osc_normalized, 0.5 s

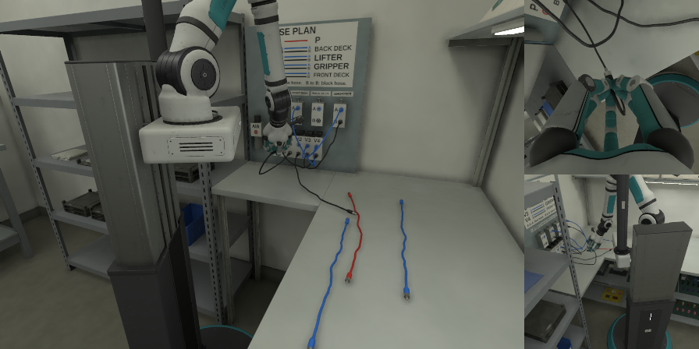R 292 376 197, 1 53 -85, -50 -73 -46, 9, tips 0 -11 145, 10 -3 145, 9 10 146, -9 10 146, -10 -3 145. Base. Camera 224 -713 530, 1 93 -37, 100 -2 -2

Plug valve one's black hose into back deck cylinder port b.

[0.062, 0.323, 0.618, 0.245, -0.069, 0.135, 1.00, 0.000, 0.000, 0.000, 0.000, 0.000, 0.000, 0.000, 0.000, 0.000, 0.000, 0.000, 0.000, 0.006, -0.001, -0.006, 0.000, 0.000, 0.000]
